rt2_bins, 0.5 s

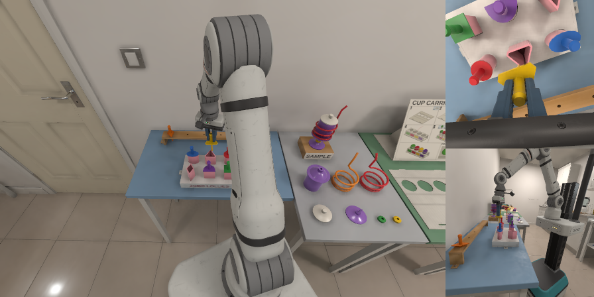R 560 -89 180, 0 -1 -100, 65 76 -1, 15. Base. Head -25 48. Camera -5 118 768, 61 -28 -74, -42 -91 0

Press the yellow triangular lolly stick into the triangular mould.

0 123 138 128 129 127 123 236 128 128 128 128 128
